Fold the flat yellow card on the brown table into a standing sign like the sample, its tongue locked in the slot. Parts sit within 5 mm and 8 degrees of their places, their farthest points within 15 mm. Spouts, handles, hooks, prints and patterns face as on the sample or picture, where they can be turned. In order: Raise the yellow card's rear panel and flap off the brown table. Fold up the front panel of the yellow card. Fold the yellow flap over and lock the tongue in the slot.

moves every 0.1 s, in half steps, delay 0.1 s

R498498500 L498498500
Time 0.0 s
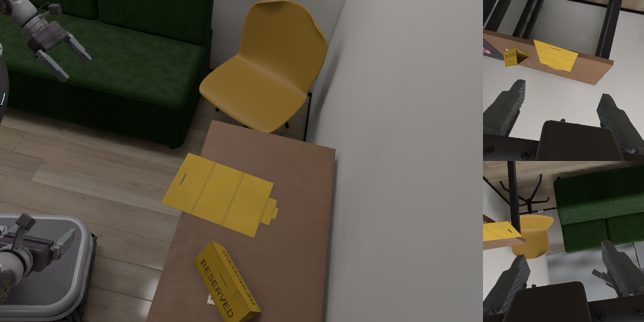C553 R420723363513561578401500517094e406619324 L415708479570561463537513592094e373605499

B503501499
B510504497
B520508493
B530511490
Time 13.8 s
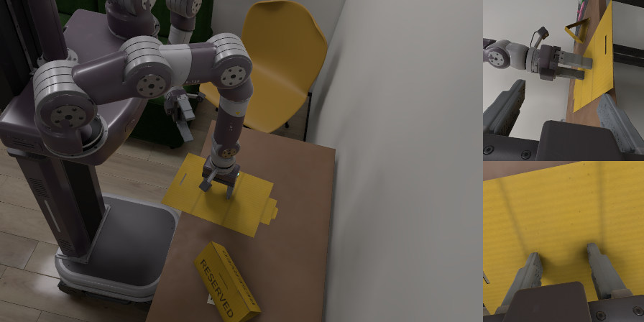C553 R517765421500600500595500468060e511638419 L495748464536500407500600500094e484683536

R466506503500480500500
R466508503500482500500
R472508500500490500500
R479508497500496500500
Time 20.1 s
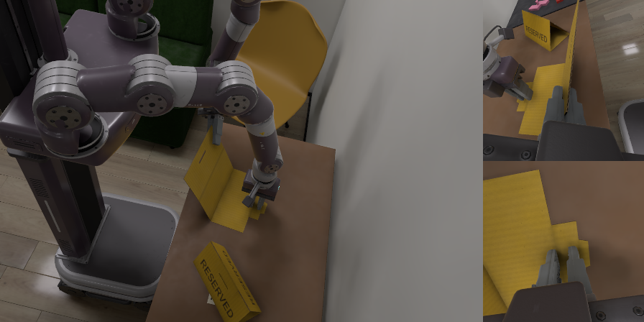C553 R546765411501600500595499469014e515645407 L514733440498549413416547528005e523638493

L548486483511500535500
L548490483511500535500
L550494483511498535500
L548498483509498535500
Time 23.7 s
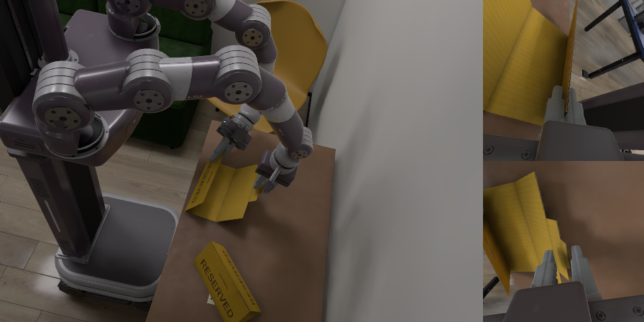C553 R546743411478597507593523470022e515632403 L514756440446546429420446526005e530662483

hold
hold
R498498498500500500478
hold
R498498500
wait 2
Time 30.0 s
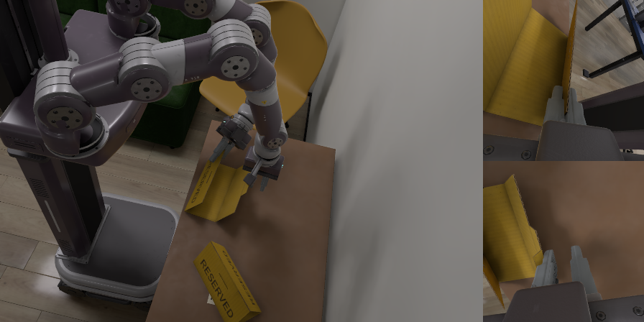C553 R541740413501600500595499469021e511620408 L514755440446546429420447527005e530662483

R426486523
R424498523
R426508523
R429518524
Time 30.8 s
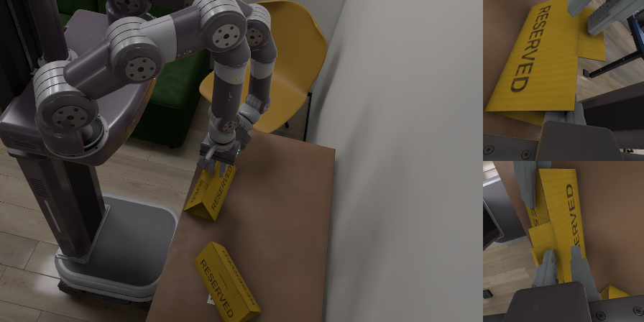C553 R514742422500600500595500469021e505615419 L514755440446546430420447527005e530662482

R494514499
R498506498
hold
hold
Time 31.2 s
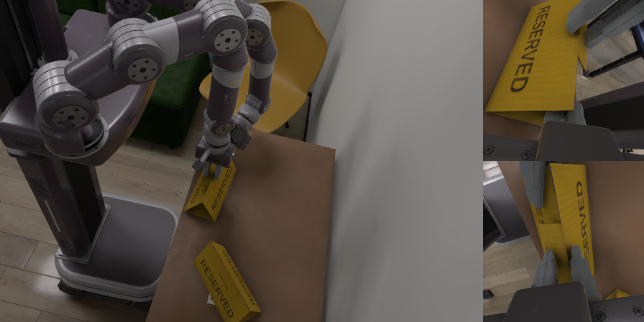C553 R512745422500600500595500469021e506618421 L514755440446546430420447527005e530661482

R498500498
R494502501
R490506501
R492508501
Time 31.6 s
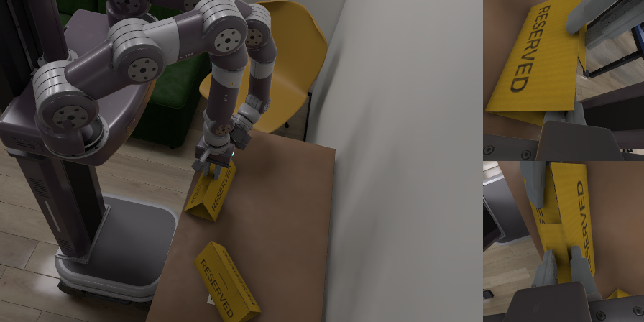C553 R511745422500600500595500469021e506619421 L514755440446546430420447527005e530662482

R496510501
R500512500
R502514498 L500500500498498498500
R502514498 L498498500
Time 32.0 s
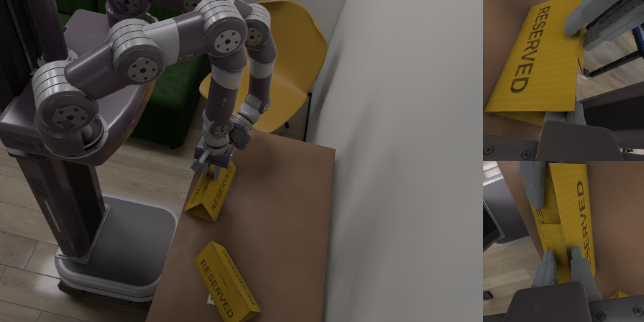C553 R511746422500600500595500469022e506619421 L514756440446547430419447527005e530661482

R500514498 L498498500497500496500
L498498500495500495500
R498510498
hold
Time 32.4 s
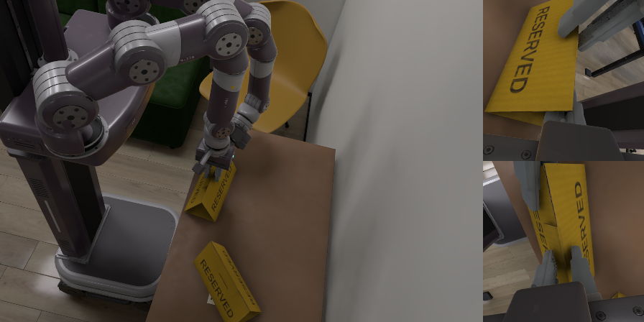C553 R512748422500600500595500469022e507621421 L513755440447547430418449527005e530661482

R498508498
hold
hold
R498492498500498500503
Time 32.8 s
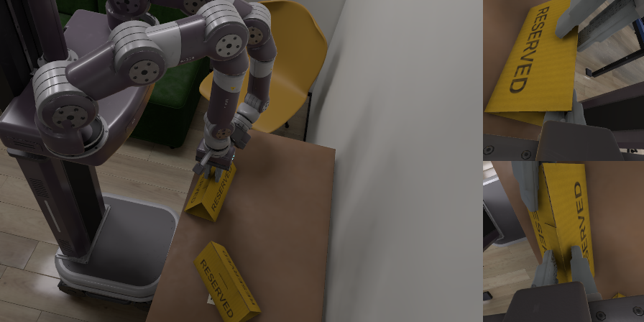C553 R512748422500600500595500469021e507621421 L513755440447548430418449527005e530661483

R497476496500498500505 L500498498498498498511
R497454490
R492438483
R488430475 L496498503
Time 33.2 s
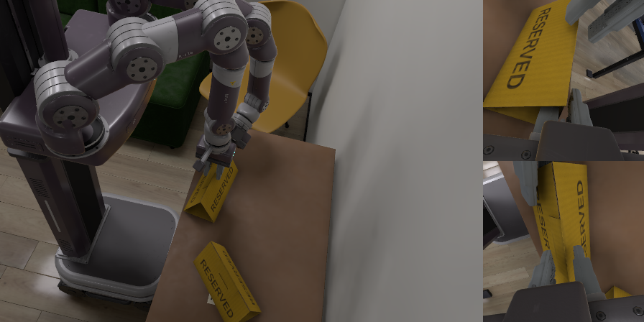C553 R512742421500600500595500470026e505617419 L514755440448547429418450527016e530661483

R488430471500500500504 L499498506
R490440475 L505496518
R492458483 L510496531
R497478490 L514494542
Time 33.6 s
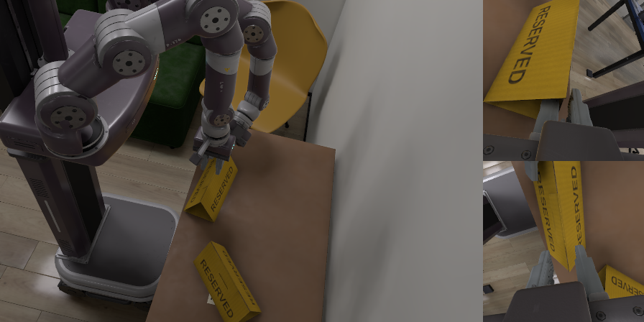C553 R510728416501600500595499470030e500603413 L514755443448547429418450527016e530661485

L515490550500502500510
L518474556
L518462556500500500514
L514462544
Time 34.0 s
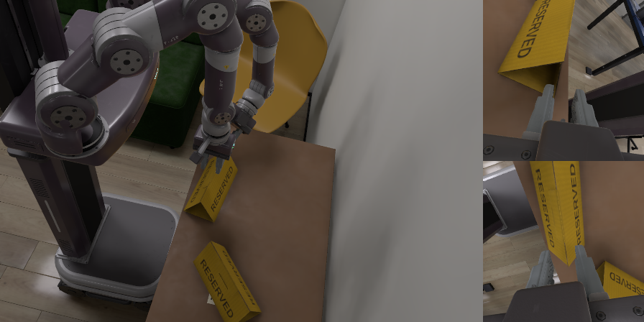C553 R510727415500600500595500470030e498600412 L518751455448547429418450527030e531659493

L508470531
L504484516
L499494504
hold
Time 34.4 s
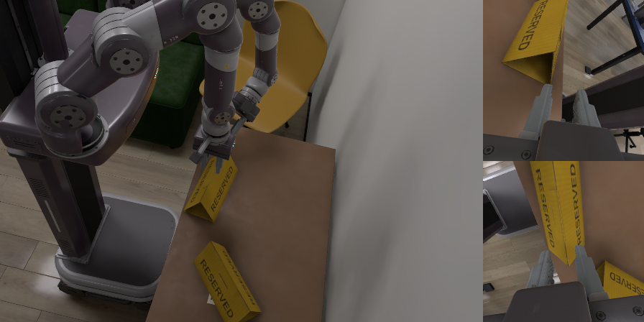C553 R510727415500600500595500470030e498601412 L520747461448547429418450527030e531653499

hold
hold
hold
hold
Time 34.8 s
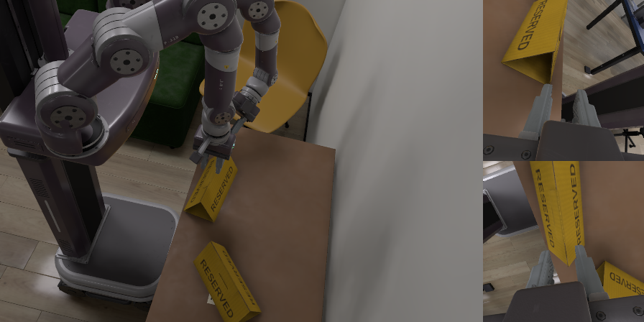C553 R510727415500600500595500470030e498601412 L520747461448547429418450527030e531653499

hold
hold
hold
hold
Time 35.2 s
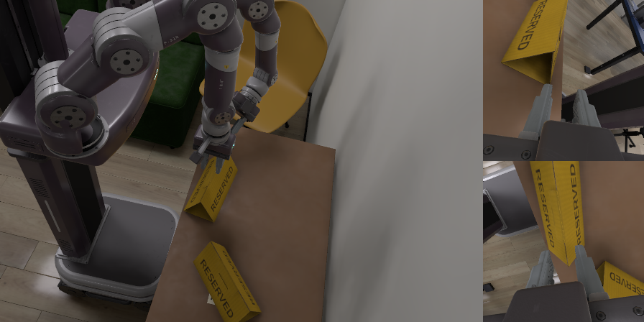C553 R510727415500600500595500470030e498601412 L520747461448547429418450527030e531653499

done
